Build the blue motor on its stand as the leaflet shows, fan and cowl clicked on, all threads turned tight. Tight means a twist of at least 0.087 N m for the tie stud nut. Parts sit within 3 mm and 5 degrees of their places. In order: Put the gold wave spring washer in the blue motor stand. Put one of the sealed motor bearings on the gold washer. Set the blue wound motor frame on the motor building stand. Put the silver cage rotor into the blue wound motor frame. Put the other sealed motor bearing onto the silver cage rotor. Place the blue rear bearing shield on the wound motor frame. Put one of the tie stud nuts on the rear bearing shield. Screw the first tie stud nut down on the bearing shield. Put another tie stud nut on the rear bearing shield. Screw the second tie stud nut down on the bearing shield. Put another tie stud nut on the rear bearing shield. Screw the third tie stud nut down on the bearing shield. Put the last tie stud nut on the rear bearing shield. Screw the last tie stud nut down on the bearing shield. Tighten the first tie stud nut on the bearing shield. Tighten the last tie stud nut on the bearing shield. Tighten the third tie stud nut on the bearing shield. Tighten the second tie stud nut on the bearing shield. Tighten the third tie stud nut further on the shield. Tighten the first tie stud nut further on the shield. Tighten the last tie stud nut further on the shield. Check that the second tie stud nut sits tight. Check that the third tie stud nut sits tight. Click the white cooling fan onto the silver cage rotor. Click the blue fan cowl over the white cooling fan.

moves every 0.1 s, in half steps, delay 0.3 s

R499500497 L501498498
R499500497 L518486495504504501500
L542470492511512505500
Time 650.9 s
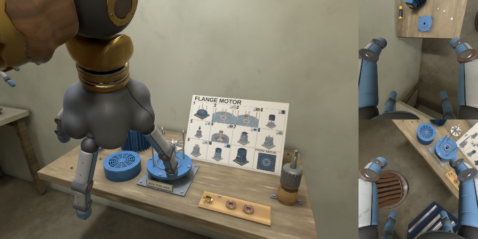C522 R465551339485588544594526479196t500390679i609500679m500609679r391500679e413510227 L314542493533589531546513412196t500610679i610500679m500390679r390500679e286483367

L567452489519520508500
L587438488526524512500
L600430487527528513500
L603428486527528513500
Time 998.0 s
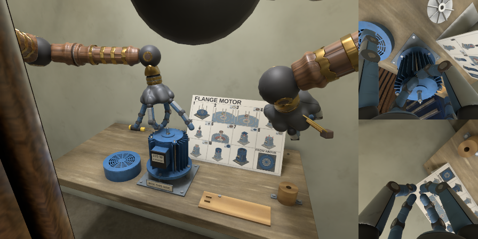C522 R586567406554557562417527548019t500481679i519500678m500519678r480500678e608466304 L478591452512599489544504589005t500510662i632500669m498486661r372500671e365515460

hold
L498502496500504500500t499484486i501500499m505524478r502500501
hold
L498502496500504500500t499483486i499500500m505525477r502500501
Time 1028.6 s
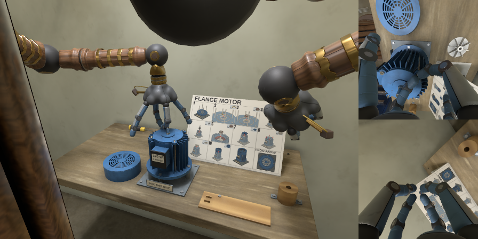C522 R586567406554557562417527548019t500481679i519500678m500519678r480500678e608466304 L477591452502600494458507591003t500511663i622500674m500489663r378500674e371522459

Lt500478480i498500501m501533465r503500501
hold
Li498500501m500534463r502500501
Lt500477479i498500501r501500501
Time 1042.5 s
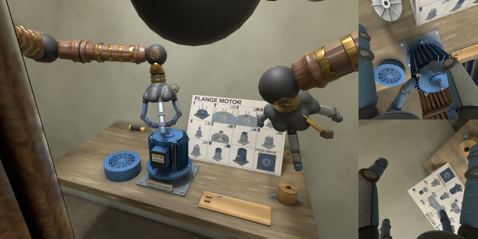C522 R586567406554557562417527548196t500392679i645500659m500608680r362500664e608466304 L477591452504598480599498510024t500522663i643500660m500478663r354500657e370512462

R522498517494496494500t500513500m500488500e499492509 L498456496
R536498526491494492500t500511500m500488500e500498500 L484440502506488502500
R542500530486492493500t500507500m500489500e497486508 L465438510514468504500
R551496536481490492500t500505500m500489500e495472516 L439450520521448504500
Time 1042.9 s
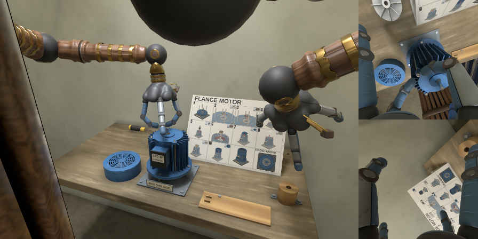C522 R586567406554557561417528547194t500394679i642500661m500607679r355500658e608465305 L477590452504598481599498510024t500522663i643500660m500478663r354500657e370512462

R558496543476488493500t500505500m500489500e495476516 L421470525526434505500
R563496546466488497500t500506500m500489500e492468526 L414486529528426502500
R566496549457488503500t500507500m500488500e480428559 L414490529529424495500
R561496545456490509500t500508500m500488500e467404586 L422490527527430492500
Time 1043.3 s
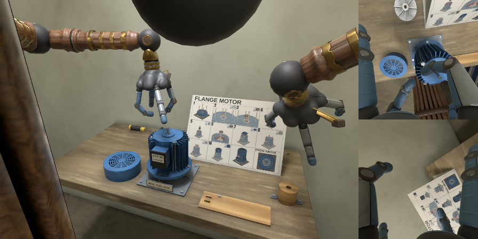C522 R596568413554560558416538539166t500406679i642500661m500592679r354500658e608462306 L470577455505600491595498532024t500522663i643500660m500478663r354500657e362503462

R552492541459490511500t500508500m500488500e469430580 L431490524523440491500
R548492536462492511500t500508500m500488500e482472563 L438492521521446490500
R542496530461494515500t500508500m500488500e495508554 L440492518522450488500
R534500525462494518500t500508500m500488500e504534548 L441492516522452486500
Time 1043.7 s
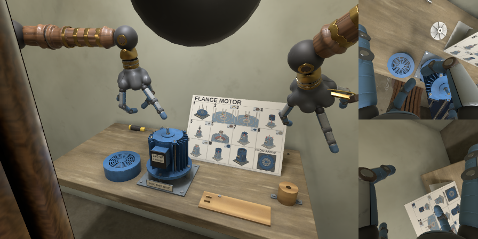C522 R611568423548576543413545519143t500415679i642500661m500577679r354500657e603448317 L453575462506599516563484576024t500522663i644500660m500478663r354500657e344500457

R530504520461494520500t500508500m500488500e507550555 L442492519521450483500
R531514523458494520500t500510500m500488500e509576566 L435492522522448478500
R531526525457494522500t500512500m500488500e504592584 L429492525525444473500
R528542523460496521500t500512500m500487497 L429492525526444472500e436562434
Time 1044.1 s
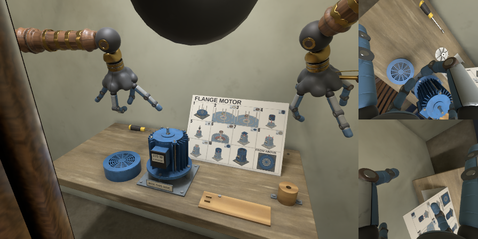C522 R620568430538590521408538501119t500425679i642500661m500563679r354500657e601447327 L439573468506594533527466590024t500522663i644500660m500478663r354500657e331504450

R526548522463496519500t500512500m500487492 L432492522525448469500
R524556518467496517500t500512500m500489489 L432494522525452466500
R518568512475496512500t500513499m500489487 L426490525526450460500
R516578508482496509500t500513493m500489491e465590582 L420490526528446454500
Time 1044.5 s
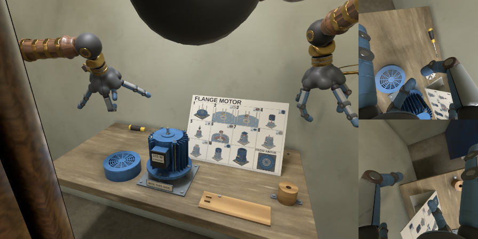C522 R627574435521597493403520488090t500439679i642500661m500549679r354500657e602464343 L425571474506585552482450585024t500522663i644500660m500478663r354500657e317514437

R513584506486498507500t500512489m500489495e456588577 L421490525528450451500
R509584504488498504500t500510487m500490498 L429492525526456453500
R508582503492498502500t500512491m500495500 L443494520523466462500
R506576502496500499500t500510495m500495500 L462494513515478474500
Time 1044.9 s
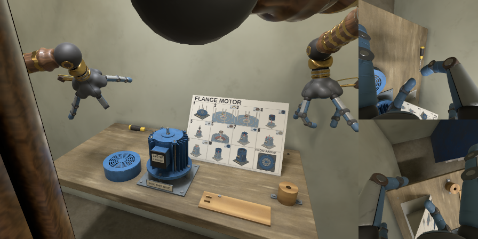C522 R631589438509596474402505482059t500455677i642500661m500533664r354500657e596483362 L409569480506572569437449559024t500522663i644500660m500478663r354500657e303530413

R504568501498500499500t500507498m500495500 L479498506509490487500
R503556499t500504499
R501544498t500504500
R499536497t500504500e472534525
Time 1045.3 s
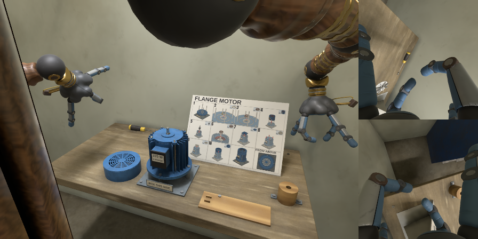C522 R632606439505594467402499482035t500470664i642500661m500524663r354500657e587501373 L397567485505559581412465532024t500522663i644500660m500478663r354500657e298544390

R499520497t500506500
Rt500501499i504500496m500498499
Rt500502498i501500499m500495497r505500504 L499498497
R501496496t500501500i504500496m500499500r500501500
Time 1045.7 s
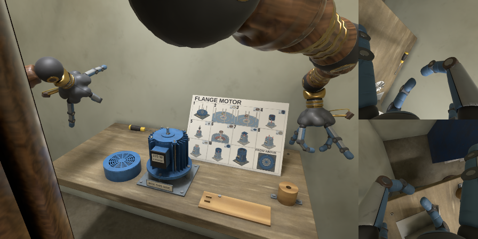C522 R632617439506594467402499482025t500476663i642500661m500520663r354500657e582510378 L396567486506557582411466530024t500522663i644500660m500478663r354500657e297545387

Rt500503499i503500497m500498499r502500502
Rt500504498i499500501m500497498r506500505
R498496496t500501501i505500496m500502502r498500499 L501500498
Ri508500493m500503502 L502500497
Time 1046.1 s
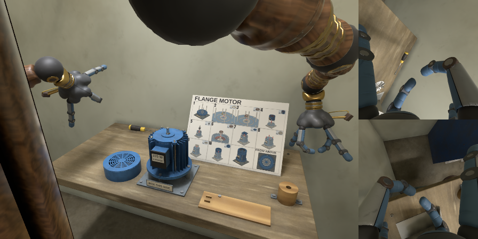C522 R632618439506594467402500481019t500479662i640500663m500517661r357500659e582510378 L396567486506557582411465530024t500522663i644500660m500478663r354500657e297545387

Ri505500496 L502498497
Ri503500497
hold
hold
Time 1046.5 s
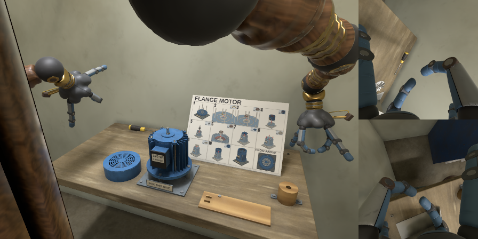C522 R633618439506594467402500481018t500481663i643500660m500518662r356500659e582509377 L396567486506557582411465530024t500522663i644500660m500478663r354500657e298545388

R490508486
R485520476497498501500
R488528478
R493532486
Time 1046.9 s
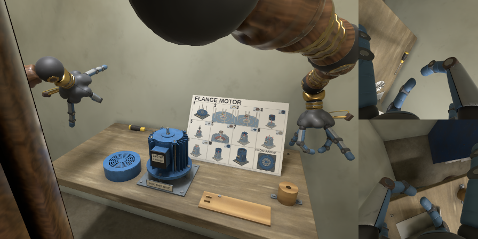C522 R633618439506594467402500481020t500480663i645500658m500519663r354500658e582509377 L396567486506557582411465530024t500522663i644500660m500478663r354500657e298545388

R497528493
R498524496
R498512496
R498502496
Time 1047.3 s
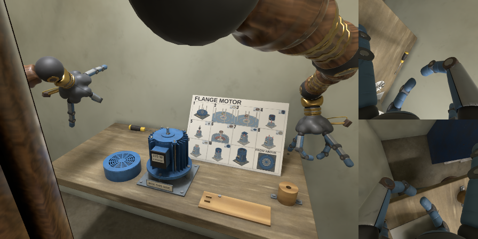C522 R630624435506594466402500481020t500480663i646500658m500519663r354500658e584512375 L396567485506557582411465530024t500522663i644500660m500478663r354500657e298545388

hold
hold
R495500482r502500502
R489498469
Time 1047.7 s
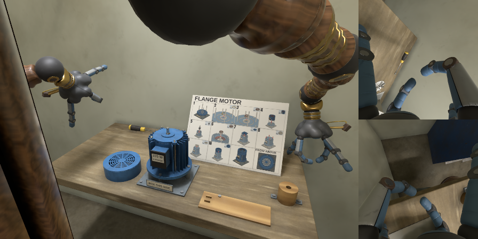C522 R630627435506594467402500481020t500480663i646500658m500519663r353500656e582514375 L396567486506557582411465530024t500522663i644500660m500478663r354500657e298545388

R490498460r502500502e527478470
R490498460r501500501
R489496462
R488496463
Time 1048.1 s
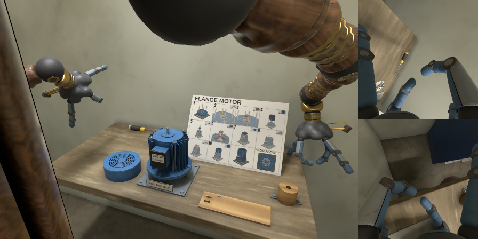C522 R629627432506594466402500481020t500480663i646500658m500519663r353500657e586512371 L396567486506557582411466530024t500522663i644500660m500478663r354500657e298545388

R490498465
R491498463e519506460
R490498465
R491498463
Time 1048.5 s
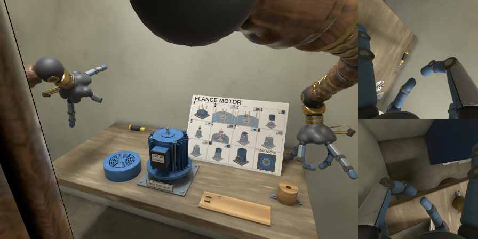C522 R627627424507594466402500480020t500480663i646500658m500519663r354500658e593507363 L396567486506557582411465530024t500522663i644500660m500478663r354500657e298545388

R490496465
R491498463 L498500499
R488498463
R488498463e511488476
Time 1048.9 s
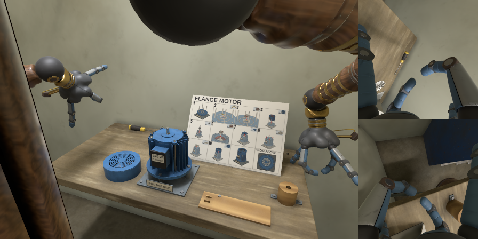C522 R625627417507594466402500480020t500480663i646500658m500519663r354500658e598506354 L396567485506557582411465530024t500522663i644500660m500478663r354500657e298545388

R490498465
R490498465
R489498462
R491498463
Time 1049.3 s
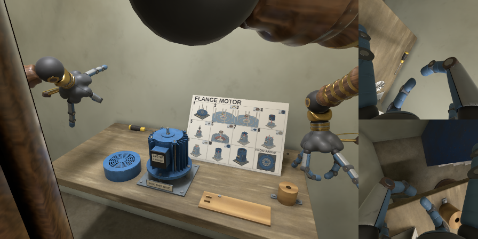C522 R623627409507594466402500480020t500480663i646500658m500519663r354500658e601503347 L396567486506557582411465530024t500522663i644500660m500478663r354500657e298545388

R490498465
R489498466e507488478
R490498465
R490496465
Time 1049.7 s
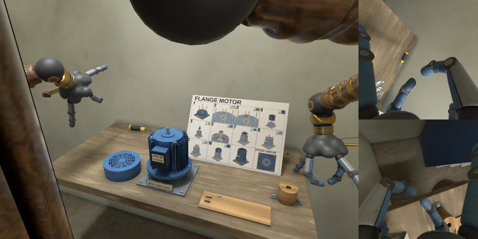C522 R621627401507594466402500481020t500480663i646500658m500519663r354500658e604501340 L396567486506557582411465530024t500522663i644500660m500478663r354500657e298545388

R490496467
R493490471
R497474483
R502460497
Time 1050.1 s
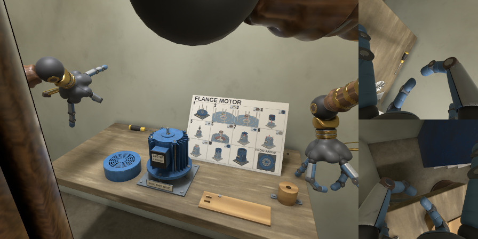C522 R619627394507594466402500480020t500480663i646500658m500519663r354500658e606498334 L396567486506557582411465530024t500522663i644500660m500478663r354500657e298545388

R509458511e500476507
R514466514e498482518
R511480512
R502492504
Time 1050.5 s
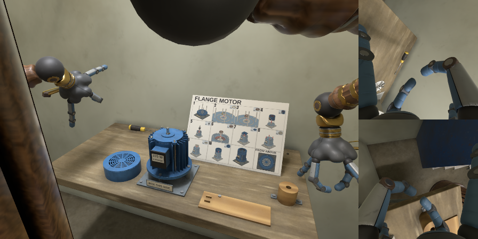C522 R619622391507594466402500480020t500480663i646500658m500519663r354500658e607495330 L397567486506557582411465530024t500522663i644500660m500478663r354500657e298545388

hold
hold
R501498506515498488500
R502496516532496478500
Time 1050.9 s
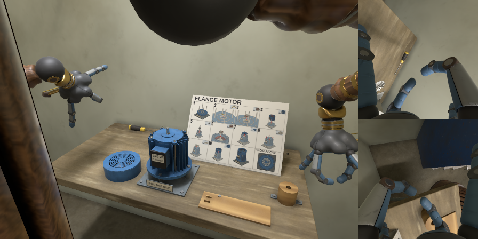C522 R621618393506594466402500481020t500480663i646500658m500519663r354500658e607492332 L397567486506557582411465530024t500522663i644500660m500478663r354500657e298545388

R501492520540494472500e510468449
R501490524543494468500e507464461
R500492529544492469500e505476460
R501492539544492469500
